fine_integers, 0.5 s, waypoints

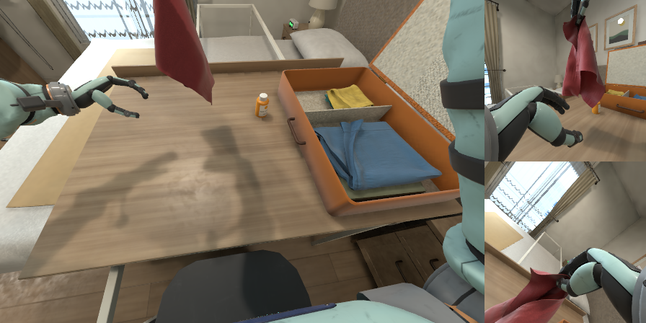R 619 61 401, 37 -8 -93, 91 -19 38, 0, tips 13 36 103, 18 45 105, 4 45 104. L 540 186 166, -9 -80 -59, -87 36 -34, 44, tips 12 -11 105, 18 -67 106, 4 -68 105. Base. Head -9 46. Camera 170 -10 429, 54 -11 -84, -15 -99 3
61893,6131,40081,21901,17804,3489,0,1267,3644,10275,1779,4462,10466,383,4466,10415,53998,18626,16619,11736,-21109,9900,4363,1218,-1132,10459,1760,-6717,10564,352,-6793,10545,0,0,0,-1494,7980

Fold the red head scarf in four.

61423,6306,40008,22095,17511,3389,35,1441,4798,9788,1646,3644,10166,398,4079,10229,53605,16619,16811,14667,-18500,12043,4355,1232,-1109,10459,1756,-6733,10565,355,-6798,10542,-5,4,3,-1492,7981
